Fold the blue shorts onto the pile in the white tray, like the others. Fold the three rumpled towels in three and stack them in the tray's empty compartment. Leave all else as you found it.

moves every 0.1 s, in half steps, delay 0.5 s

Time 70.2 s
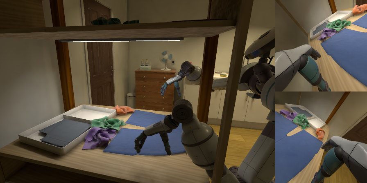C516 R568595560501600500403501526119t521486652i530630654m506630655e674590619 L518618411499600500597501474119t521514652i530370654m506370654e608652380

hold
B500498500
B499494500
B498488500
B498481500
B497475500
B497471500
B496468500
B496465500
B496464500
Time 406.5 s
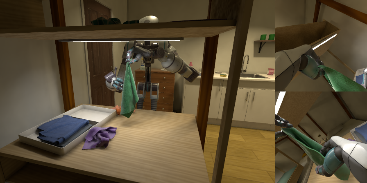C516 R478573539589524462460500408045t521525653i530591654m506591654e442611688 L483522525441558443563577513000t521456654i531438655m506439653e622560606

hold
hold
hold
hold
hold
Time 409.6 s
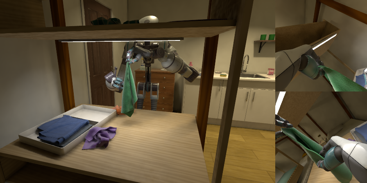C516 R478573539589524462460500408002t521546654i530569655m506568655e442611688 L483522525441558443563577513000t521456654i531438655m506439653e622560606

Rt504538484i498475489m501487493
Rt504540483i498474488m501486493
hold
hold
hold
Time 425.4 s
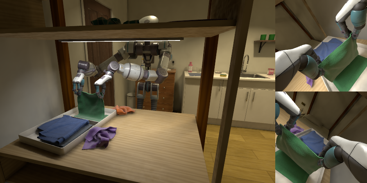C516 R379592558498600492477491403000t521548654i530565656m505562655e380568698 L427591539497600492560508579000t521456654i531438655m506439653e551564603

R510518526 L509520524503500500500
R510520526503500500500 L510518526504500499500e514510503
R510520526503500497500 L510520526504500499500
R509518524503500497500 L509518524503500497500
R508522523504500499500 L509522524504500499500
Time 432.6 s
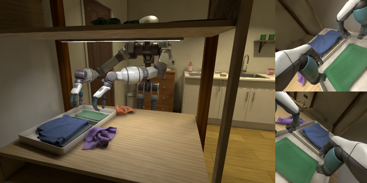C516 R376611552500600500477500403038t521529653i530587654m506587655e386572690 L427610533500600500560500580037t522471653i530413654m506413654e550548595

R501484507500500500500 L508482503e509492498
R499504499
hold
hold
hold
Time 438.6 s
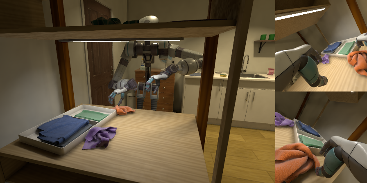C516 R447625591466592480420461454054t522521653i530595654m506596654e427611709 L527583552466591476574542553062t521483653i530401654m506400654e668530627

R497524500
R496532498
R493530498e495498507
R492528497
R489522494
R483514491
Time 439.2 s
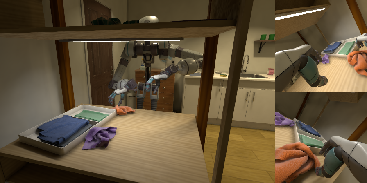C516 R447628591466592480420461454054t522521653i530595654m506596654e427612710 L527584552466591476574542553062t521483653i530401654m506400654e668530627

R479504489
R483500491t500499500
hold
hold
hold
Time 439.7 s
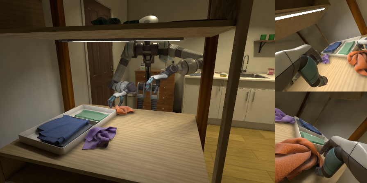C516 R444634589466592480420461454054t522521653i530595654m506596654e426611711 L527584552466591476574542553062t521483653i530401654m506400654e668530627

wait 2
Rt500502500i500497500m500497500
Rt500504500i500495500m500495500
Ri500495500
Rt500504500i500495500m500495500
Rt500503500i500495500m500495500
Rt500503500i500495500m500495500
Rt500503500i500495500m500495500
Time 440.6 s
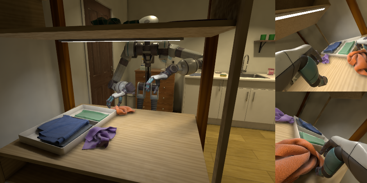C516 R442634588466592480420461454052t522521653i530594655m506594654e425611711 L527584552466591476574542553062t521483653i530401654m506400654e668530627

Rt500504500i500495500m500495500
Ri500495500m500495500
Rt500504500i500495500m500495500
Rt499504500i500495500m500495500
Rt499504500i500495500m500495500
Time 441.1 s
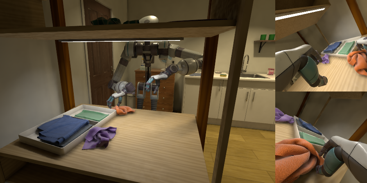C516 R442634588466592480420461454038t522527653i530585655m506585654e425611711 L527584552466591476574542553062t521483653i530401654m506400654e668530627

Rt500504500i500495500m500495500
Rt500504500i500495500m500495500
Rt500505500i500495500m500495500
Rt500505500i500495500m500495500
Rt500505500i500494500m500495500
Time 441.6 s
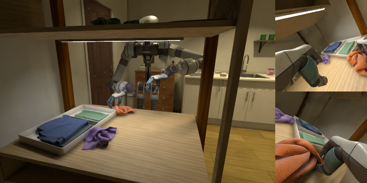C516 R442634588466592480420461454024t521533653i530577655m506577654e425611711 L527584552466591476574542553062t521483653i530401654m506400654e668530627

Rt500505500i500494500m500495500
Rt500505500i500494500m500495500
Rt500505500i500494499m500495500
Rt500505500i500494499m500495500
Rt500506500m500495500
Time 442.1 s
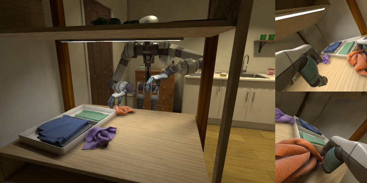C516 R442634588466592480420461454011t521539653i530570655m506570655e426611711 L527584552466591476574542553062t521483653i530401654m506400654e668530627

Rt500507500
Rt501513496i499490496m500496498
Rt503526491i499482493m501492496
Rt504537484i498474488m501488493
hold
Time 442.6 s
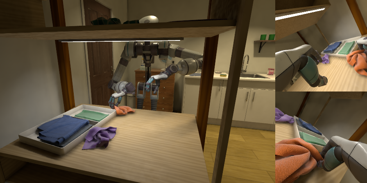C516 R442634588466592480420461454000t521543654i530565656m506562655e426611711 L527584552466591476574542553062t521483653i530401654m506400654e668530627

hold
hold
hold
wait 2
R499500501
hold
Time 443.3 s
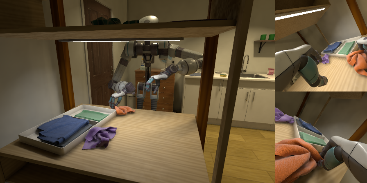C516 R442634588466592480420461454000t520546654i531563655m506561655e426611711 L527584552466591476574542553062t521483653i530401654m506400654e668530627

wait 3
R500482500
R501464499
R503454497e492494483
R504458499
R504458499
R504460499
R501474499
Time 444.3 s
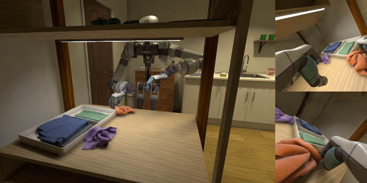C516 R442633588466592480420461454000t520546654i531563655m506561655e425611711 L527584552466591476574542553062t521483653i530401654m506400654e668530627

hold
hold
hold
R500498500
R501494499500498500500 Lt500496500i500502500m500502500
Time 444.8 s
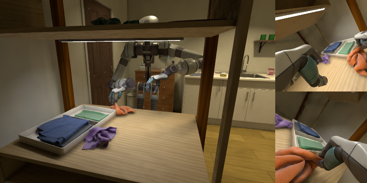C516 R443621588466592480420461454000t520546654i531563655m506561655e425610707 L527584552466591476574542553062t521483653i530401654m506400654e668530627

R509468492499492501500 L501498499496504504500t500493500i500505500m500505500
R518440487497488503500e484486477 L504494499494506508500
R523424484496486504500e483482467 L506494497494506511500t500496500i500505500m500505500
R523424484497484506500 L506494497492506512500t500497500i500505500m500505500
R523426481497484506500 L504496499492506512500t500494499m500502499
R523422481496484504500 L506494497492506512500t500501500i500501500m500501500
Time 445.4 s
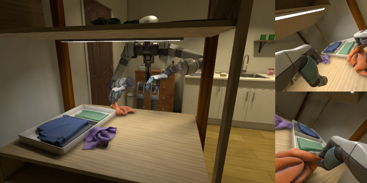C516 R443619588466592480421461453000t520546654i531563655m506561655e424609706 L527584552465591475574542553059t521481653i530402654m506402654e668530627

R522424483497484503500e489480461 L504494496494508511500t500499500i500502500m500501500
R522424483497484503500e488478460 L504494496494508511500t501491499i500507499m500504500
R521424481496484504500e489478458 L504492496492506512500t500500501i500501500m499500500
R522424483496484504500e495480459 L504496499494506511500t500503500i500498500m499500500
R523424484496484504500e493478457 L504496499494506511500
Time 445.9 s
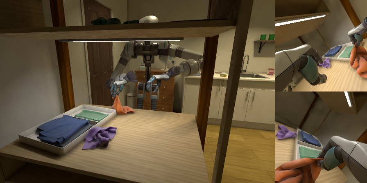C516 R449600583466590472430456444000t520546654i531563655m506561655e421605697 L527582551455585472572553545044t522473653i530409654m506408654e670530630

R522424483496484504500e496476457 L504490496494506511500
R516446485497486503500e496482469 L503498497502498511500
R510462488497490503500e497488481 L502496496508492512500
R507476490496492501500e495490488 L501500499512488510500
R507474490496492501500 L503492497514486512500
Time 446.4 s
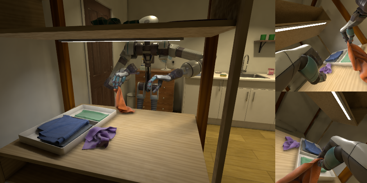C516 R455580578467588465440452436000t520546654i531562655m506561655e419600686 L528580551445578470568563537043t522473653i530411654m505410654e672528631

R509480492497492500500 L503498500515486511500
R509476489496492501500 L504496496515484511500e494566532
R510472488496490501500 L503496494518482513500
R510470488496488501500 L503496494519480515500
R510470488496488501500 L503498497522480515500
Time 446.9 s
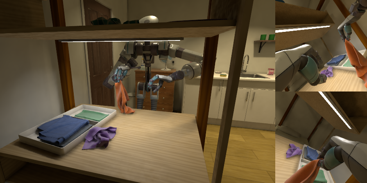C516 R458568574469586459448448432000t520546654i531562655m506561655e417596680 L529578550439573471560567543045t522475653i530410654m505410654e672538636

R510468488496488501500 L504496496522478515500
R512466486494488503500 L504496496519478515500
R512468486494488503500 L503498497519480515500
R510468488496490501500e489484485 L502496496522480515500
R509474489497492500500 L502496496518482513500
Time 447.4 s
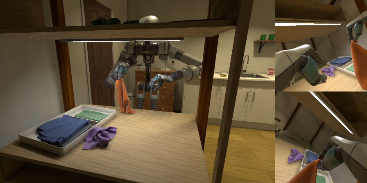C516 R461561571472584454454446429000t520546654i531562655m506561655e417594678 L529577549435571473546565560045t522475653i530410654m505410654e671552643

R505486493499494501500 L500498497510490507500
hold
hold
R500500500
hold
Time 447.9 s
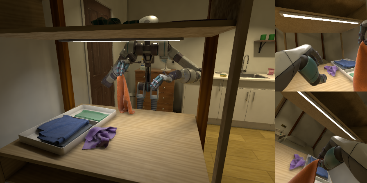C516 R464553567475582448462442427000t520546654i531562655m506561655e415591674 L530576548430567475525556579045t522475653i530410654m505410654e665571652

L499500501
hold
L499500501
hold
hold
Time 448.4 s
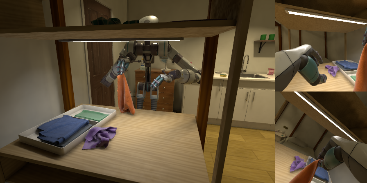C516 R465551566476581447465442427000t520546654i531562655m506561655e414590674 L530575548429566475520553583045t522475653i530410654m505410654e662575654

hold
hold
hold
R503486494497496500500 L501498499508490506500
R509474489496492501500 L503496497518482511500
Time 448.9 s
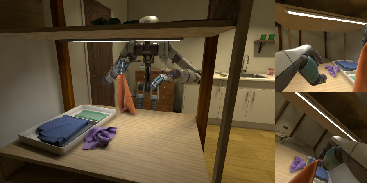C516 R465551566476581447465442427000t520546654i531562655m506561655e414590674 L530575548429566475520553583045t522475653i530410654m505410654e662575654

R510468488496488501500 L503496497522480515500
R512468486496488501500 L502494496522480515500
R511468485496488501500 L502496496522480515500
R512468486496488501500 L503496497522478515500
R510468488494488503500e488480487 L503496497521478514500
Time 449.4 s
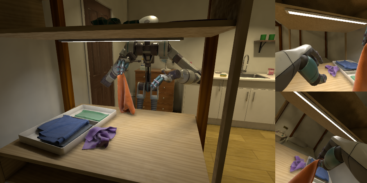C516 R465549565477581446466441427000t520546654i531562655m506561655e414589673 L530575548429565474515550585045t522475653i530410654m505410654e659580656

R510468488494488503500 L501494499521478514500
R509468486496488501500 L500494497522480515500
R511468485496488501500 L502496496522480515500
R511466485496488501500 L503496497521480514500
R512468486496488501500 L503496497521480514500
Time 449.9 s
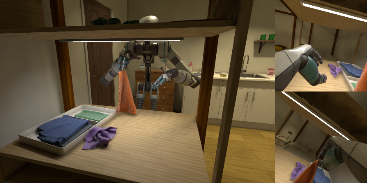C516 R468541562482578441475438426000t520546654i531562655m506561655e412585669 L531574547425560474493532595045t522475653i530410654m505410654e648593660

R512470484494486503500 L501496499518482513500
R514474479493484504500 L502496496514486512500
R515480469491478508500 L503494494507494510500
R519482461490472509500e469474504 L503494492501502510500
R520484457488470511500 L505494493497504511500
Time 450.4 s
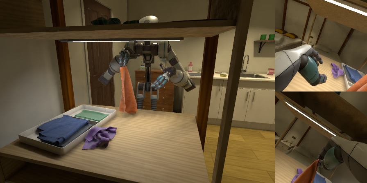C516 R471533558486576436484435426000t520546654i531562655m506561655e410581665 L531572546422555471472511595045t522475653i530410654m505410654e636602662

R520484457490470509500 L505494493497504511500
R520486457490468509500 L503496494495504510500
R520482457487468509500 L502494493495504510500
R519484455487468509500 L503496492497504508500
R522484456488468511500 L503494492497506511500e515492502
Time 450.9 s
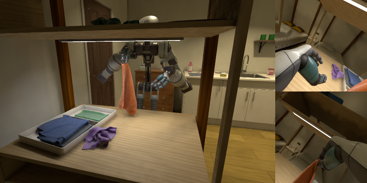C516 R476526550494570429502429429000t520546654i531562655m506561655e405575664 L532570544418549470466500594045t522475653i530410654m505410654e632604663

R522484456490470509500 L505492493497506511500e517492504
R522486456490470509500 L505496493497504511500e511496506
R522484456490468509500 L505496493497504511500
R516484458490470509500 L503494494497504508500
R508488473493480504500 L502496496497502506500
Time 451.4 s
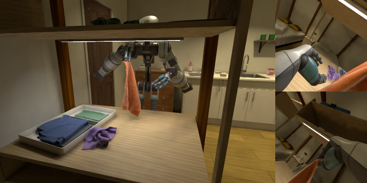C516 R482522538508563423527424440000t520546654i531562655m506561655e399566662 L532569543413540472469500595045t522475653i530410654m505410654e634603664

hold
R500502500500498500500
hold
hold
hold
